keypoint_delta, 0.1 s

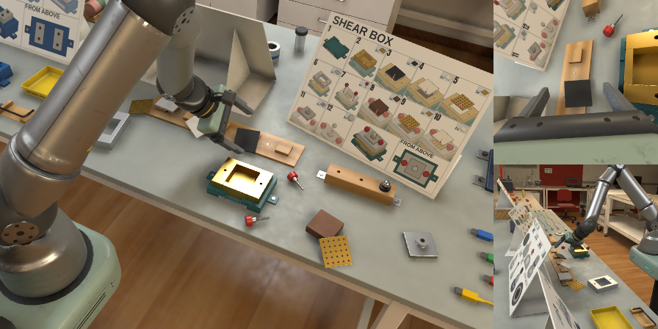R 25 733 809, 67 73 18, -20 40 -89, 96. Base. Camera 802, 3 73 69, 100 -5 0

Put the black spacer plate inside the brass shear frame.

R501511505499499502500500503
